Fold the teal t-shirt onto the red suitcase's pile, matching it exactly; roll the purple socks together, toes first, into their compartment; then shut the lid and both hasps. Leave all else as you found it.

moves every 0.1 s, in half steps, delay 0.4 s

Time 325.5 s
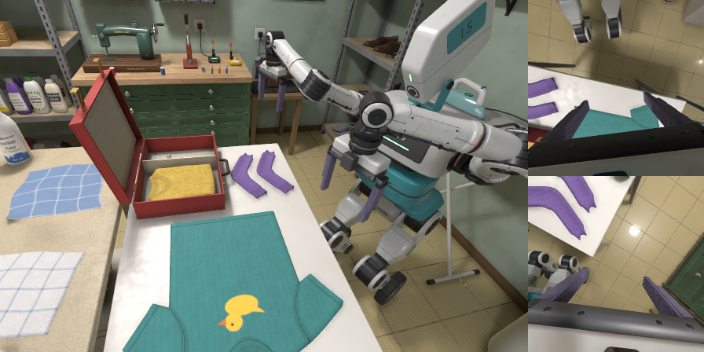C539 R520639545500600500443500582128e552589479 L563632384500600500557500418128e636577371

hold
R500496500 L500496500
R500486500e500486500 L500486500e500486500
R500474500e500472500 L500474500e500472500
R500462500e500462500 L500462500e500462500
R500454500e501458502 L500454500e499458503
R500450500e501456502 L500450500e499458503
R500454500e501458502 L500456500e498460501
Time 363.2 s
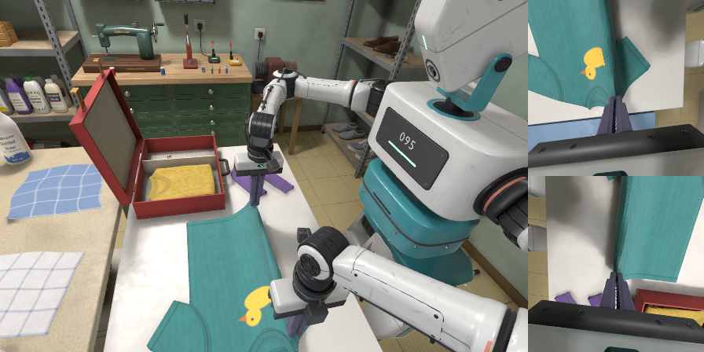C539 R505655405497600499403497477004e526590479 L527655313497600500597503523004e580565265

R508446502499500503500 L508446502498500501500
R507446500 L507446500499500503500
R507448500501500502500 L507448500499500503500
R508450502499500503500 L507448500499500503500
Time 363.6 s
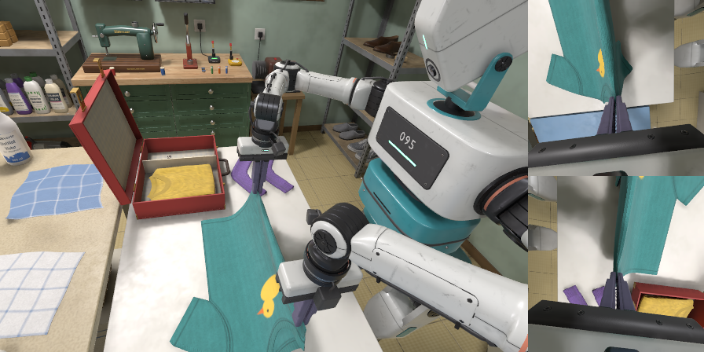C539 R507643406495600499403495477004e526584480 L528643314494600499597506523004e584560264

R508450502499500503500 L508452502e515476503
R508452502499500503500 L508452502499500503500
R507454500 L507454500
R507454500501500502500e503468498 L508454502499500503500
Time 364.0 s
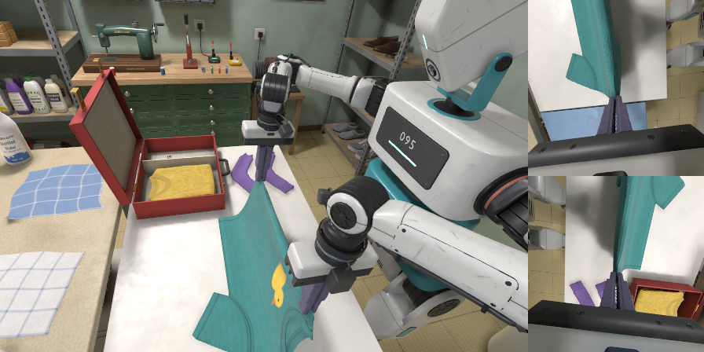C539 R508631406493600498403493477004e527579480 L530631314493600498597508523004e588556263

R508452502501500502500e508458502 L508452502
R509452504499500503500e512456505 L510452501499500503500
R511452503499500503500e511462503 L510452501499500503500
R511452503499500503500e511466503 L510452501
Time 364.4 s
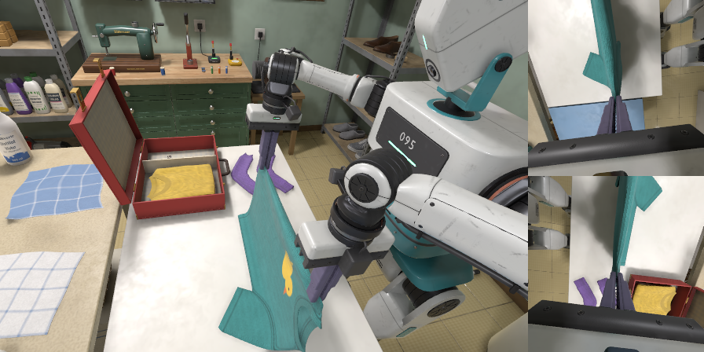C539 R510621406491600498403491477004e527574480 L532621314491600498597510522004e592552263

R510452501499500503500e514460504 L511452503498500501500
R511454503499502503500e513464502 L509454504498500504500
R511456503499500503500e511472499 L509456504
R508458502499500503500e513470499 L510458501499500503500
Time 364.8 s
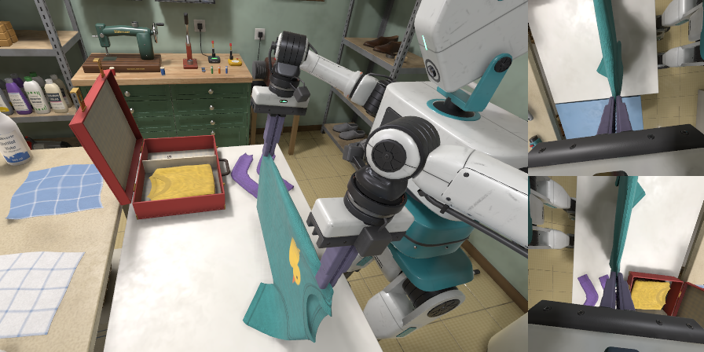C539 R512610407489599497403488477004e529565480 L534610315488599498597512522004e595549264

R508458502500500504500e517464502 L510458501499500503500
R508460502e514468501 L508460502499500503500
R508464502499500503500e516470500 L508464502499500503500
R505470501499500503500e520468502 L505470501499500503500
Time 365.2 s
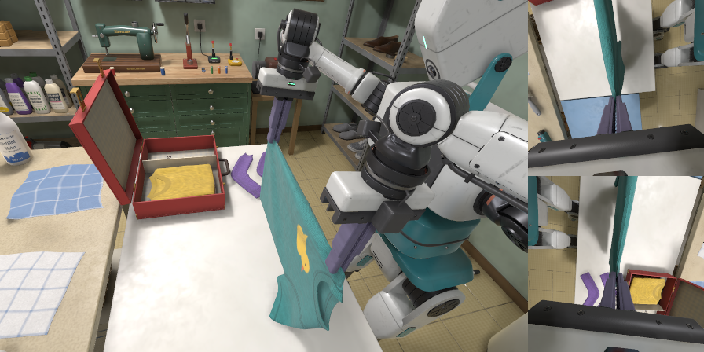C539 R515600408487599497404486477004e532558481 L536600316487599497597514522004e597545265

R505472501499500503500 L505472501499500503500
R505472501 L504474500
R505476501 L504476500
R504480500e508486498 L503478501
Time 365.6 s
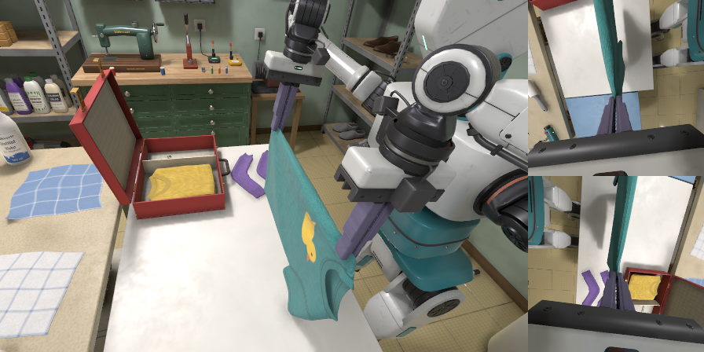C539 R516592408484599496404484478004e535551481 L538592316484599496596516522004e599542266

R503480501e512482500 L503480501
R503482501e512482500 L504484500
R503486501e512484500 L503486501
hold
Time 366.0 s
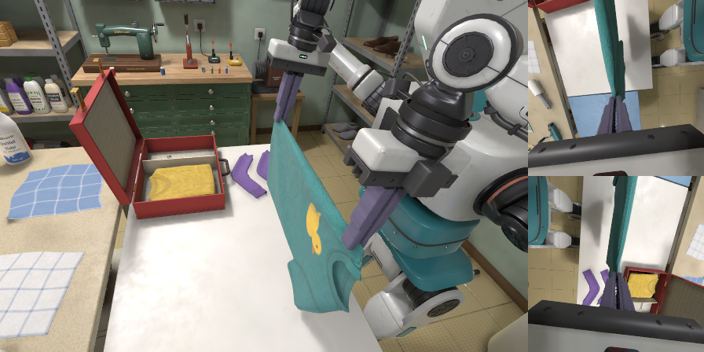C539 R517586408483599496404483478004e538547481 L539586316483599496596517522004e600541267

L500496500
hold
R500498500
hold
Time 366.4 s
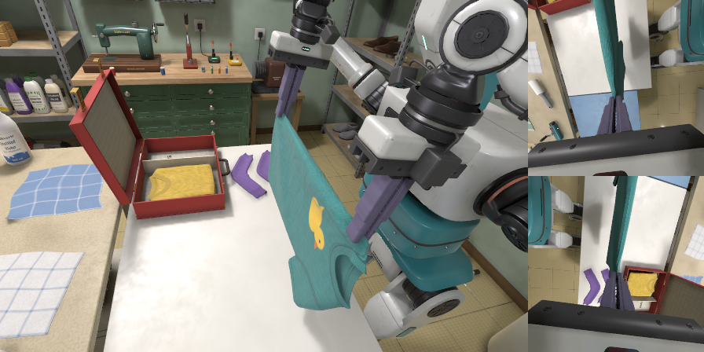C539 R518583408484599496404483478004e540543481 L540583317483599496596517522004e600539268

hold
hold
hold
hold
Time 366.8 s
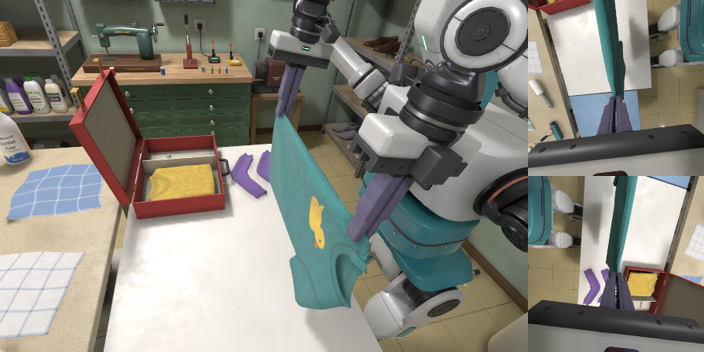C539 R518582408484599496404483478004e540543481 L540582317483599496596517522004e600539268

R515500494500512500500 L478500485500510500500
R531500487500524500500 L455500473500522500500
R536500482501528502500 L445502469500528500500e481510499
R535500480500526500500 L447502473499528503500
R535500480500526500500 L450500478499526503500
R534500478500526500500 L452500481498524501500
R531500478499524498500 L453500483498524501500
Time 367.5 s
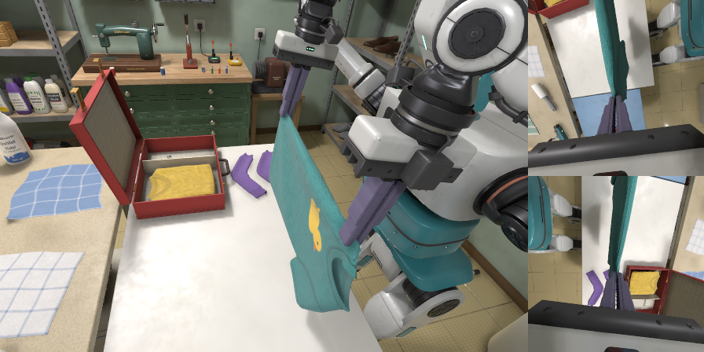C539 R521582407483599497402483486004e541541479 L535582314484599498598516514004e598541267

R531502478499522498500 L454500485499522503500
R528500477500522500500 L458500487501520502500
R526500476500520500500e512476472 L462500490500520500500
R524500477500518500500 L465500490498520501500
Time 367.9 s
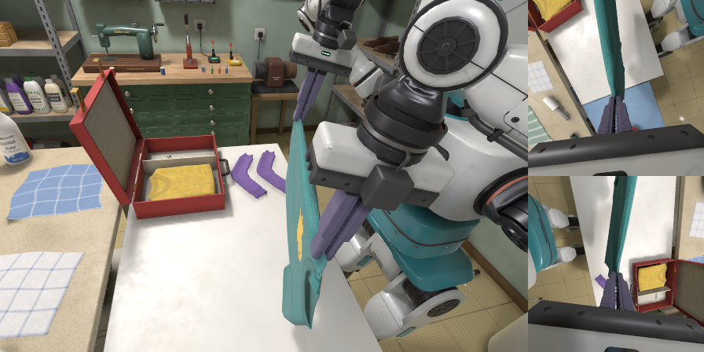C539 R529582403482598501402482506004e542536474 L524583308483599501598517495004e593542268

R525500479500518500500 L466500492498518501500
R522500478499518498500 L469498495501516502500
R518500478499516498500 L472500495500516500500
R517500481500514500500 L475500496498514501500e485496513
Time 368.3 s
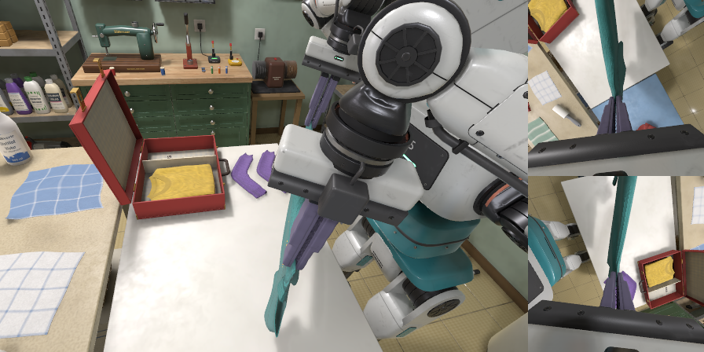C539 R535583397483598504404482522004e544531468 L515583305484599504596517479004e588544270

R516500484500512500500 L477500497498512501500e488496511
R514500485500510500500 L481500499501512502500e487500510
R510500485500508500500 L483502498501510502500
R507500489500508500500 L487500498498508501500
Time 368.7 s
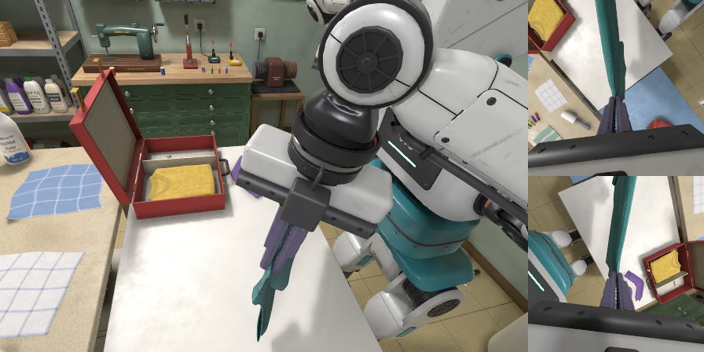C539 R540583393484598506408483534004e545527463 L508582304484599506593517466004e583545273

R507500492499506498500 L490498499498506501500
R506500494497504499500 L493500500500504500500
R502500496 L496502500
R499502498501502502500 L497502502
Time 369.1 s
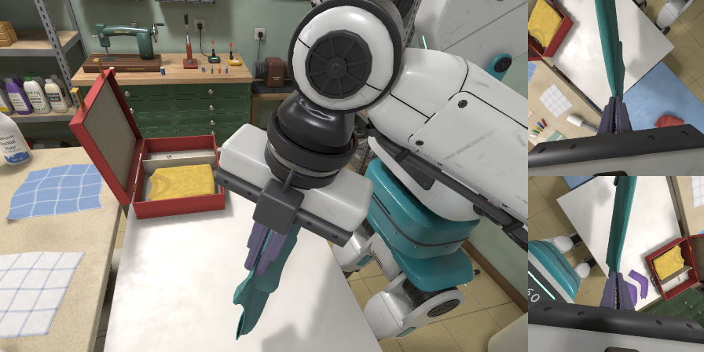C539 R543583389484598508411482541004e547525458 L503583303484598507589517459004e580545276

R495506503 L495504503
R490510506 L490510503501502502500
R486512508501500502500 L485514506
R484516509 L484516509501500502500
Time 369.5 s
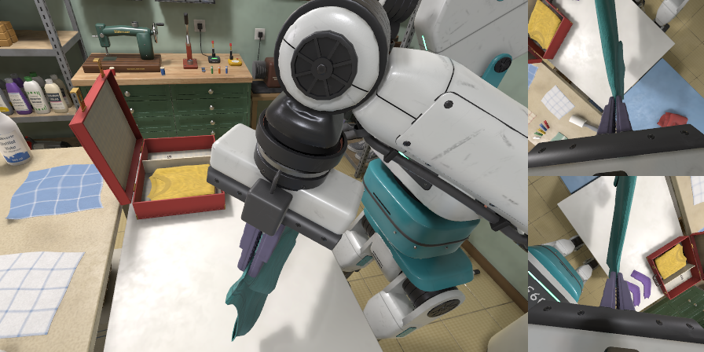C539 R544583388485599507412483544004e547525457 L502583303484598508588517456004e578545277

R483518510502500503500 L483516510502500503500
R483518510 L482518508
R482518508502500503500e498502508 L482518508500500504500
R482518508 L482518508
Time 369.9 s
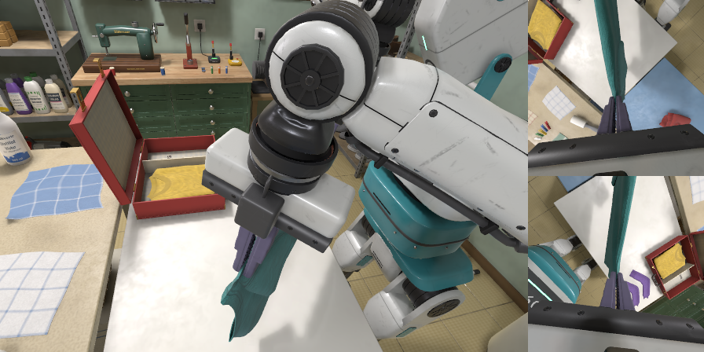C539 R542585389484598508412482545004e546525458 L500585304484598508588518455004e577546277

R483516510502500503500 L483518510502500503500
R481518511 L481518511
R481518511501500502500 L480518509502500503500
R481518511502500503500 L480518509
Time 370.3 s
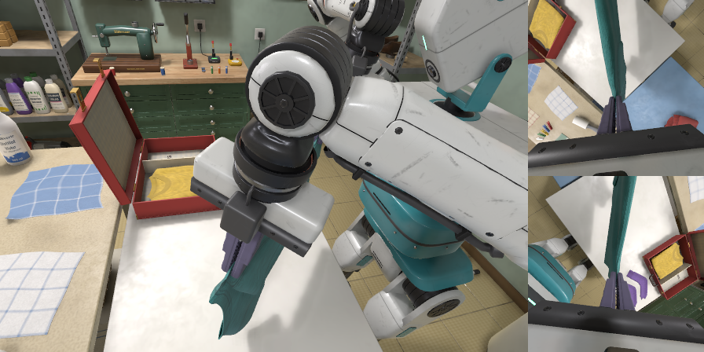C539 R538589391482598509413479544004e545527459 L496589306482598509587520456004e575547277

R482520508 L481520511502500503500
R480520509502502503500 L480520509501500506500
R479520512502502503500 L478520510
R479520512501500506500 L479520512502500503500
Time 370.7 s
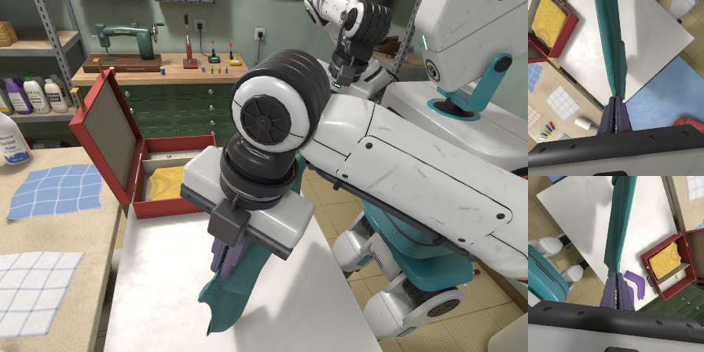C539 R534593393480597510413478544004e543529461 L492593308480597510587523456004e573549278

R479522512 L477522513502502503500
R476522511502500503500 L478522510503502505500
R476522511503500505500 L476522511503500505500
R476522511503500505500e499504505 L476522511
